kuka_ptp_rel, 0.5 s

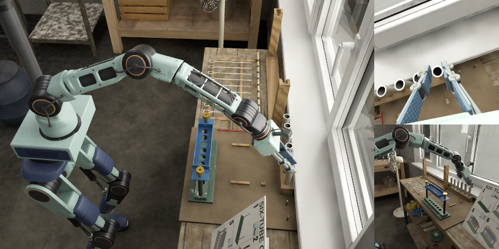R joints -8 62 -27 57 41 30 158, 854 -69 968, 61 -5 -79, -9 -100 -1, 26. Torso joints 386. Base. Camera 637 -850 2017, -11 66 -74, 99 12 -4

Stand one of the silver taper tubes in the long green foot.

PTP_REL {A1 -0.82, A2 -3.44, A3 -2.41, A4 -1.14, A5 -1.51, A6 4.87, A7 2.16}
GRIP(18.3)
